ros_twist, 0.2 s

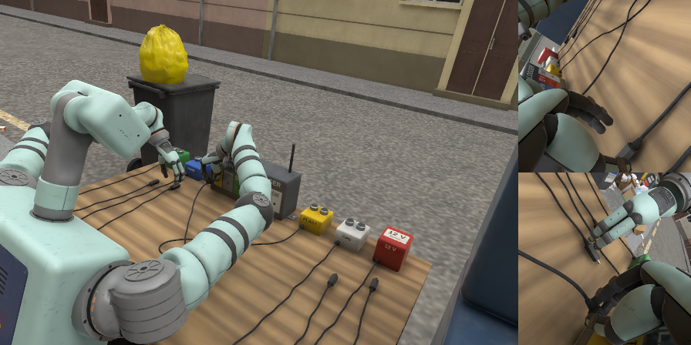R 645 92 56, 19 2 -98, -10 99 0, 8, tips 15 30 103, 21 50 107, 6 52 105. L 580 202 47, 12 0 -99, -1 100 0, 39, tips 12 -14 104, 20 -65 105, 5 -65 105. Base. Camera -136 -577 575, 76 49 -42, 57 -81 10

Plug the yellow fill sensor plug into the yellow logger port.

right_twist: {linear: {x: -0.022, y: 0.004, z: 0.001}, angular: {x: 0.00, y: 0.00, z: 0.00}}
right_gripper: {position: 0.000}
right_thumb: {thumb_x: 0.000, thumb_y: 0.000, thumb_z: 0.000}
right_index: {index_x: 0.000, index_y: 0.000, index_z: 0.000}
right_middle: {middle_x: -0.002, middle_y: -0.007, middle_z: -0.003}
left_twist: {linear: {x: 0.008, y: 0.002, z: -0.052}, angular: {x: 0.00, y: 0.00, z: 0.00}}
left_gripper: {position: 0.033}
left_thumb: {thumb_x: 0.004, thumb_y: -0.027, thumb_z: 0.000}
left_index: {index_x: 0.000, index_y: 0.016, index_z: 0.000}
left_middle: {middle_x: 0.000, middle_y: 0.019, middle_z: 0.000}
cmd_vel: {linear: {x: 0.000, y: 0.000}, angular: {z: 0.00}}
